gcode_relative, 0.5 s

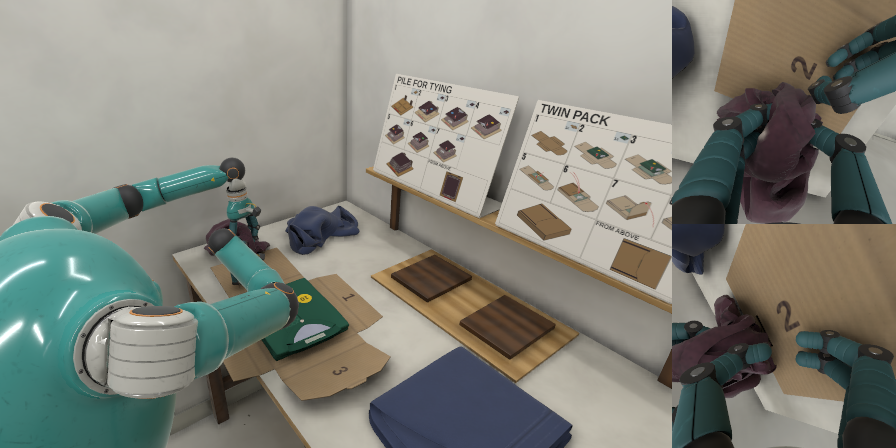R 519 259 31, 50 44 -75, -55 -51 -67, 24, tips 0 -21 130, 12 20 131, -12 19 131. L 565 309 79, 2 -8 -100, -99 -11 -2, 6, tips 0 15 144, 12 -7 146, -12 -9 146. Base. Camera -79 -715 757, 63 62 -47, 70 -72 -1

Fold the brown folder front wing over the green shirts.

T1 G91 G1 X-0.3 Y-0.3 Z7.6 A-0.3 B0.6 C0.3 S24.6
T1 M100 (index) 0.0 -1.3 -0.6
T1 M100 (middle) 0.0 -5.5 -3.2
T2 G91 G1 X0.2 Y-0.6 Z-4.1 A0.0 B0.0 C0.0 S0.0
T2 M100 (middle) 0.0 1.0 -1.0
